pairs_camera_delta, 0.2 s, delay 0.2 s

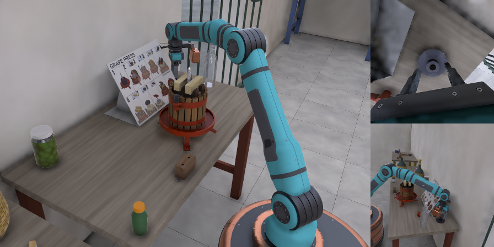R -57 -265 1836, -4 83 55, -21 -54 81, 61. Camera 837, 4 -84 -55

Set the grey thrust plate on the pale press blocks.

position x=-1 y=+22 z=+15 rotation rx=-0.1 ry=+0.0 rz=+0.0
